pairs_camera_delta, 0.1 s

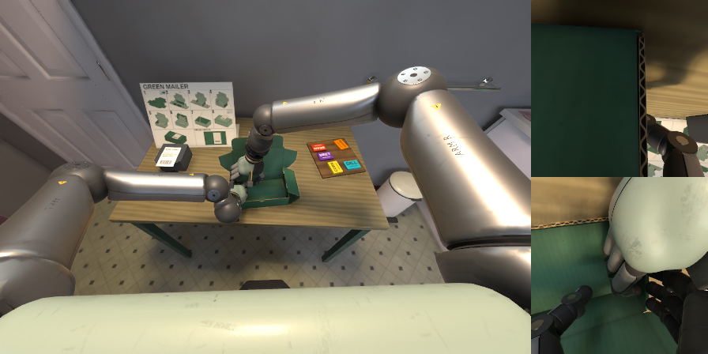R -81 18 700, -28 55 78, -96 -11 -27, 62, tips 0 -41 145, 23 38 146, 0 38 146, -23 39 147. L -122 43 740, -6 -23 97, -100 6 -5, 3, tips 0 15 143, 23 -7 145, 0 -6 144, -23 -6 143. Base. Camera 1459, 0 -59 -80

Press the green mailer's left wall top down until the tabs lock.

R: position x=+0 y=-1 z=+0 grip=+3 thumb thumb_x=+0 thumb_y=-1 thumb_z=+0 index index_x=+0 index_y=+2 index_z=+0 middle middle_x=+0 middle_y=+2 middle_z=+0 ring ring_x=+0 ring_y=+2 ring_z=+0 | L: position x=-1 y=+1 z=+2 rotation rx=-0.1 ry=-0.1 rz=-0.1 grip=-3 thumb thumb_x=+0 thumb_y=-19 thumb_z=-8 index index_x=+0 index_y=+5 index_z=-2 middle middle_x=+0 middle_y=+12 middle_z=-6 ring ring_x=+0 ring_y=+13 ring_z=-7 | base forward=+0 left=+0 turn_left=+0.0
